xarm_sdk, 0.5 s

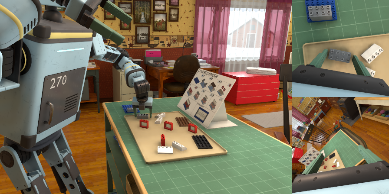R 457 -254 511, 74 39 -54, 20 -90 -39, 110. L 261 478 26, -9 39 -91, 98 21 -1, 79. Base. Camera 692 -797 501, -30 92 -26, 95 31 0
right.set_servo_cartesian([457.3, -254.4, 510.8, -144.5, -48.2, -15.7])
right.set_gripper_position(850)
left.set_servo_cartesian([261.4, 477.8, 26.1, -179.5, -23.8, 101.9])
left.set_gripper_position(608)
base.move(0.0, 0.0, 0.0)

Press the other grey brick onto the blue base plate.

right.set_servo_cartesian([457.3, -254.5, 510.8, -144.5, -48.2, -15.7])
left.set_servo_cartesian([260.9, 477.8, 26.3, -179.5, -23.8, 101.9])
left.set_gripper_position(294)
